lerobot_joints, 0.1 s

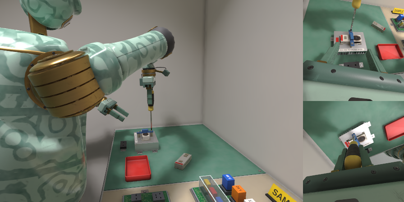R joints 119 -8 -109 60 -94 99 80, 532 65 219, 2 -2 -100, -74 -67 0, 29. L joints 14 44 -12 140 76 -75 -160, 432 153 147, 55 -62 -56, -75 -67 0, 70. Torso joints 283. Base. Camera -23 -586 388, 64 74 -19, 75 -66 -3
{"right_j1.pos": 119.3, "right_j2.pos": -7.6, "right_j3.pos": -109.3, "right_j4.pos": 59.8, "right_j5.pos": -93.7, "right_j6.pos": 99.0, "right_j7.pos": 79.8, "right_grip.pos": 27, "left_j1.pos": 13.7, "left_j2.pos": 44.2, "left_j3.pos": -12.3, "left_j4.pos": 140.3, "left_j5.pos": 75.6, "left_j6.pos": -75.4, "left_j7.pos": -159.8, "left_grip.pos": 64, "t1.pos": 283.1, "forward.pos": 0.0, "left.pos": 0.0, "turn_left.pos": 0.0}

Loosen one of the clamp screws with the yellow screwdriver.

{"right_j1.pos": 119.3, "right_j2.pos": -6.8, "right_j3.pos": -109.3, "right_j4.pos": 61.1, "right_j5.pos": -93.4, "right_j6.pos": 97.5, "right_j7.pos": 51.4, "right_grip.pos": 0, "left_j1.pos": 13.8, "left_j2.pos": 44.2, "left_j3.pos": -12.3, "left_j4.pos": 140.3, "left_j5.pos": 75.6, "left_j6.pos": -75.4, "left_j7.pos": -159.8, "left_grip.pos": 64, "t1.pos": 282.9, "forward.pos": 0.1, "left.pos": -0.2, "turn_left.pos": 0.0}
